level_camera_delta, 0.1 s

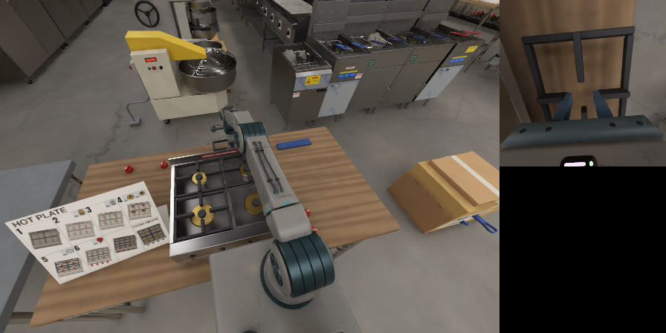R -102 785 765, 1 100 0, -23 0 97, 39. Base. Head -14 52. Camera 848, 0 79 62, 100 0 0

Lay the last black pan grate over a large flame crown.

R500431500500502500514 B500500500 E499500
